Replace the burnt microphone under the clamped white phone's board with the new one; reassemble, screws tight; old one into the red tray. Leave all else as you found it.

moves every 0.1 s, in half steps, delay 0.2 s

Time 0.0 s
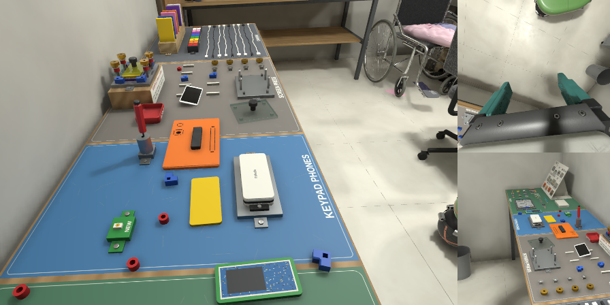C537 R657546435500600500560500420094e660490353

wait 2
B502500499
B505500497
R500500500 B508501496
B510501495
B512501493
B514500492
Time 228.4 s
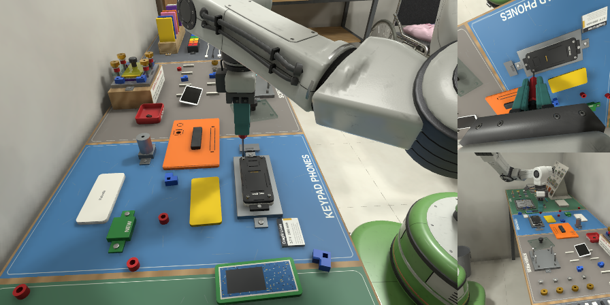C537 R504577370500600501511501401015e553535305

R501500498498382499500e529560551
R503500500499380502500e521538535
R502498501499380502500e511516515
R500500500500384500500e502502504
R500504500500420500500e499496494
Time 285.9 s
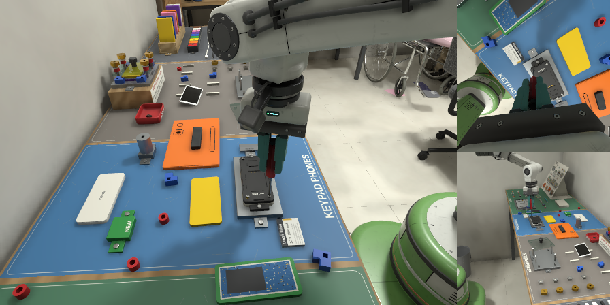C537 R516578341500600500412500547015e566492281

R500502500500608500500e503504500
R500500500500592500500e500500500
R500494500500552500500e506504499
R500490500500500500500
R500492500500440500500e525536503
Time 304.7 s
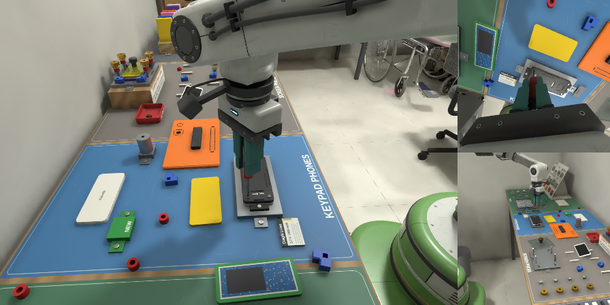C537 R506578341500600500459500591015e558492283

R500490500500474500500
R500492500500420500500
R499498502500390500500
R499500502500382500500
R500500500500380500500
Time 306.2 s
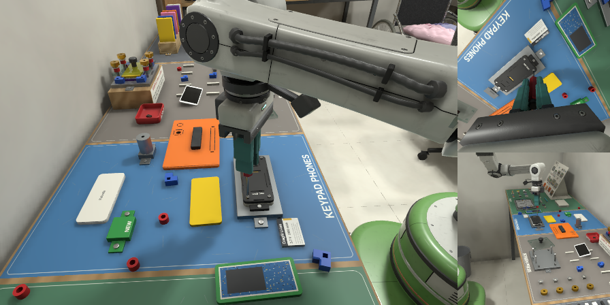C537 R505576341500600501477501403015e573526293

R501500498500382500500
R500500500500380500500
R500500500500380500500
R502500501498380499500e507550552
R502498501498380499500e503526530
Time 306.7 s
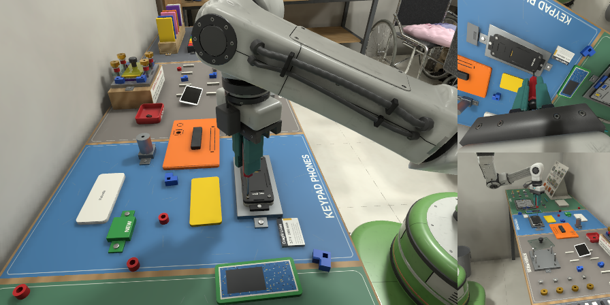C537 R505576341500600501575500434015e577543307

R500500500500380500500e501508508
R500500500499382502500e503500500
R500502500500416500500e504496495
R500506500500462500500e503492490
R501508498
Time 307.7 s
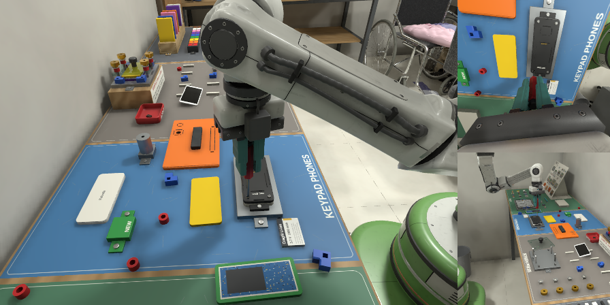C537 R506578341500600500595500531015e578546310

R500502500500620500500
R500502500500622500500e483434445
R500502500500622500500
R499502502500620500500
R499502502498620499500
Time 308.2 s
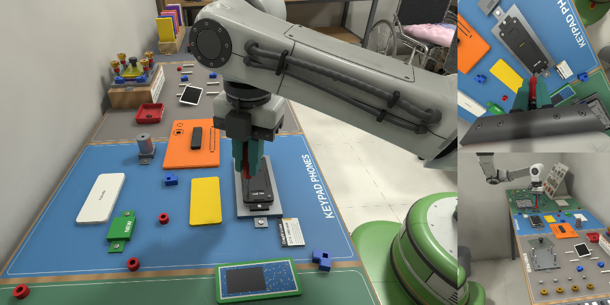C537 R506578341500600500578501438015e575531296

R499502502498622499500e473432463
R500502500500622500500
R500502500500620500500
R502502501499620502500
R502502501499620502500
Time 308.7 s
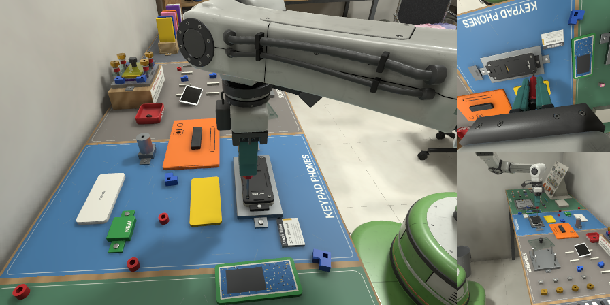C537 R506578341500600500481500402015e569514288

R500502500500620500500
R499502502498620499500e468442486
R502502501500620500500
R502502501500622500500
R502502501500622500500
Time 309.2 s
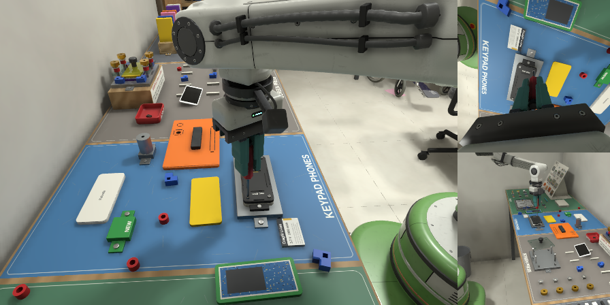C537 R506578341500600500404500471015e562500284

R502502501499620502500
R500502500500618500500e492484497
R500502500500616500500e494494501
R500502500500614500500e502506501
R502502501500612500500e501500498
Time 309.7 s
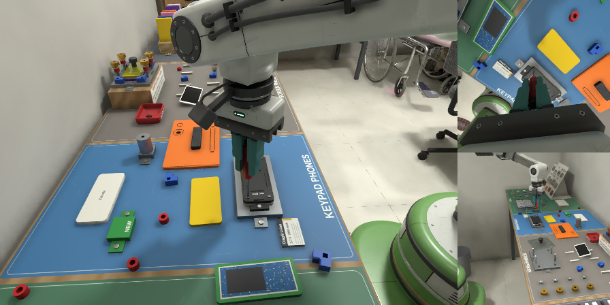C537 R506578341500600500429500570015e558492283

R500496500500578500500e504502498
R500490500
R502490501502468501500
R500496503500416500500
R499498502500386500500
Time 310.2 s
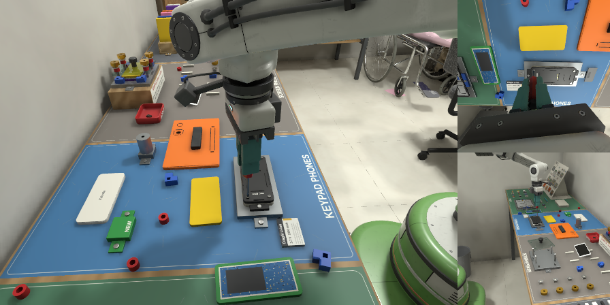C537 R506576341500600500467500594015e559493283

R498500499500380500500
R500500500500380500500
R500500500500380500500
R500500500498380499500
R500500500498380499500
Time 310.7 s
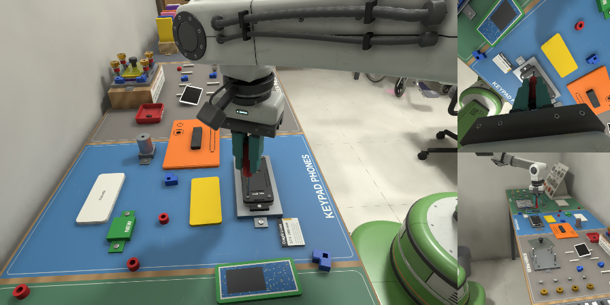C537 R506576341500600501402500518015e566506285

R499500502500382500500
R499500502500382500500
R500500500500380500500
R498500499498380499500
R501498498498380499500
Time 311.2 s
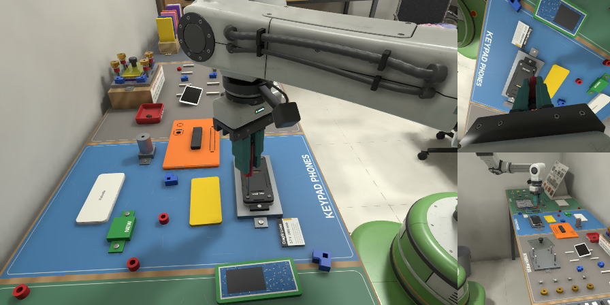C537 R506577341500600500438500422015e571521290

R500500500500380500500e518556536
R500500500500380500500
R500500500500380500500
R500500500500380500500
R500500500500380500500
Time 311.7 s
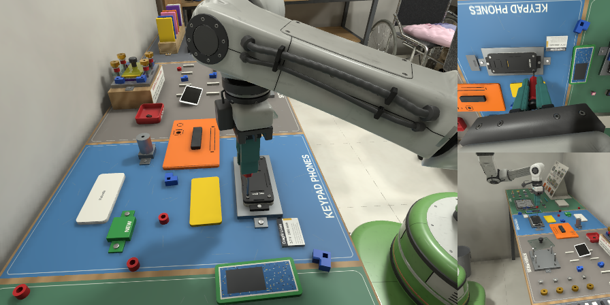C537 R506577341500600500540500409015e576537301

R502500501498382499500e507550552
R502500501498382499500e503526527
R501500498500380500500e501508508
R501500498500384500500e501500498
R500502500500420500500e502494494
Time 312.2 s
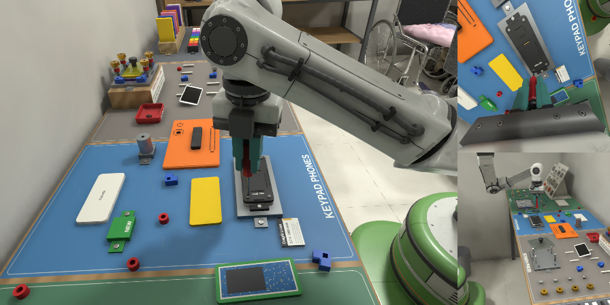C537 R506577341500600500600500493015e578547311

R499508502500466500500e503490490
R500508500500492500500e503492492
Re502498497
hold
hold
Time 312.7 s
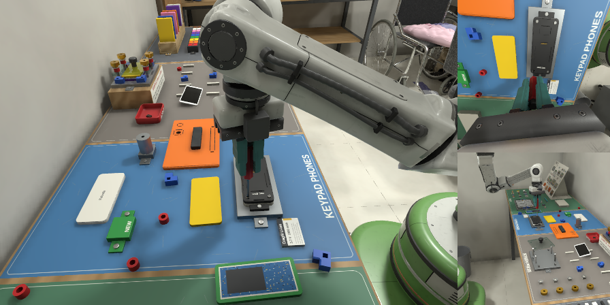C537 R506578341500600500596500529015e578546310

hold
R500502500500546500500
R500502500500592500500
R500502500500612500500e488438442
R500502500500614500500
R500502500500616500500
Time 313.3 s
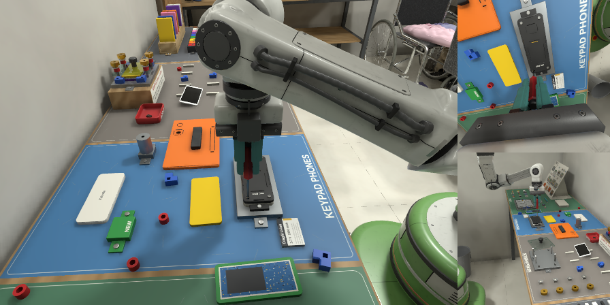C537 R506578341500600500598500479015e577538302

R499502502500614500500
R499502502499614502500e480438460
R500502503499614502500
R500502500500616500500
R500502500498614499500
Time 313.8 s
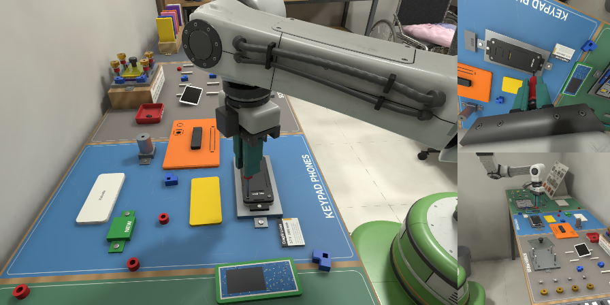C537 R506578341499600500533501406015e572522291

R502502501498614499500
R502502501499614502500e475442479
R502502501500614500500
R500502500500614500500
R500502500500614500500
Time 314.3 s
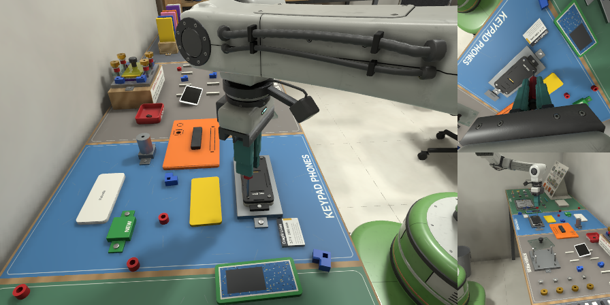C537 R506578341500600500436500423015e566508285

R502502501500614500500
R502502501499614502500
R502502501499614502500
R502502501500614500500
R500502500498612499500e483478500
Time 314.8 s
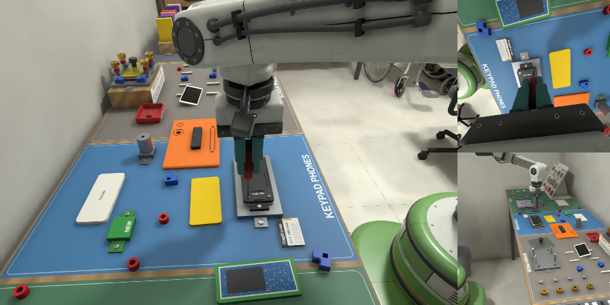C537 R506578341500600500401499514015e560496283

R500502500500612500500e490486500
R502502501500610500500e502506501
R502502501500590500500
R502502501500568500500
R500502500500548500500e494494501
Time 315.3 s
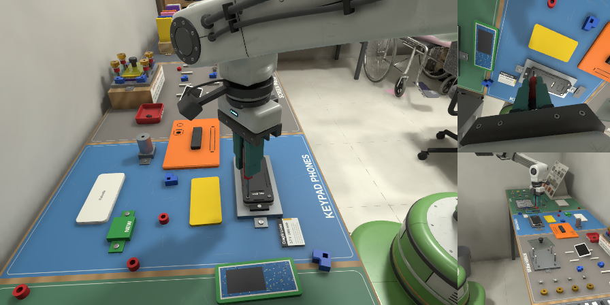C537 R506578341500600500454500589015e558492283

R500502500500532500500e506510499
R500502500500516500500
hold
hold
R502502501500504500500
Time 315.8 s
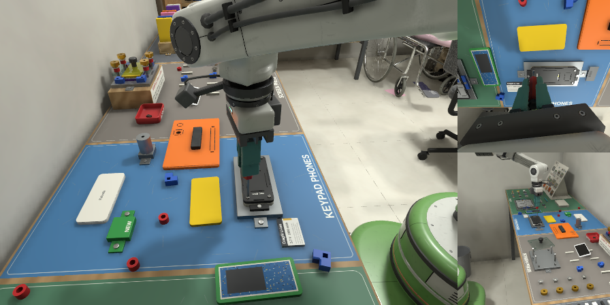C537 R506578341500600500479500598015e558492283

R500502500500506500500
R500502500500504500500
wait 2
R502502501500502500500
R502502501500504500500
hold
R500502500500504500500
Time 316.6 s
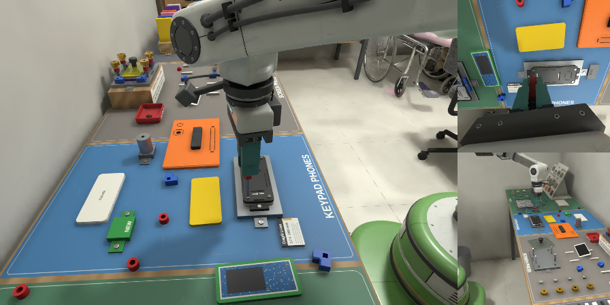C537 R506578341500600500482500598015e558491283

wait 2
R502500501500496500500
R502498501500490500500
R502492501500490500500
R500486500
R500484500
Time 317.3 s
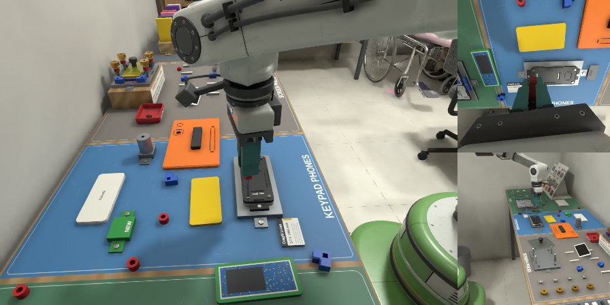C537 R506578341500600500479500598015e558492283

R500486500
hold
hold
hold
R499488502500498500500e506506499
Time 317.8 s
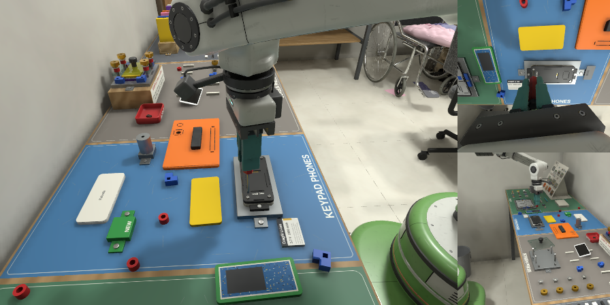C537 R506575341500600500477500597015e558490282

R495480504500494500500e508512499
R487478511500480500500
R476482519500466500500
R463488527500448500500
R454490533500434500500
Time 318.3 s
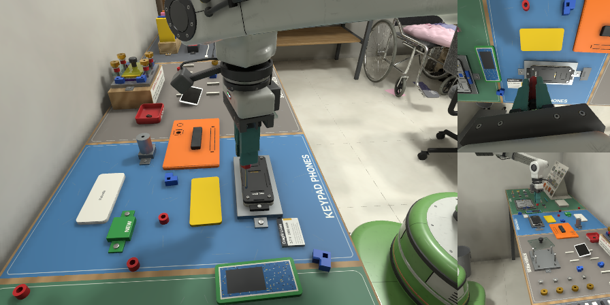C537 R504571342500600500468500595015e557493283

R447492538500426500500
R446492540500422500500
R445492541499422502500
R445490541499422502500
R446492540500422500500e444520536
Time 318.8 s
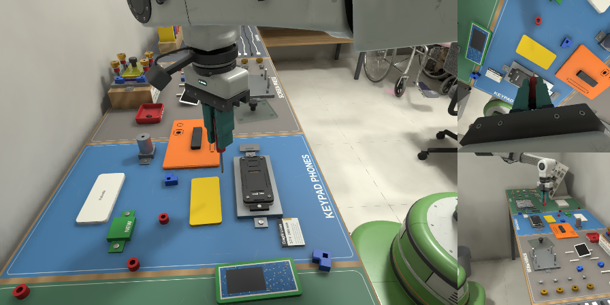C537 R491569352500600500419500558015e543501290

R446492540500422500500e446518537
R446492540500422500500e449518539
R445494541500420500500e452522542
R446496540499420502500e454520543
R446498540499422502500e453516545
